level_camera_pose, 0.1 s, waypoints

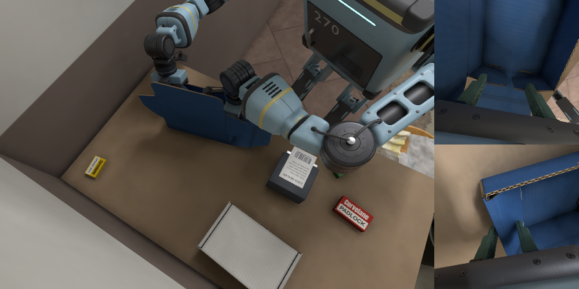R -181 759 493, 9 92 -37, 94 -21 -28, 35. L 27 735 413, 0 100 -1, 35 1 94, 72. Base. Camera 818, -4 92 39, 100 5 0
R455690373509592463594479472035 L507684353500600499535501594072 B500500500

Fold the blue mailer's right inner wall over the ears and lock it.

R456697373489589456595497469032 L507688354500600499534501594073
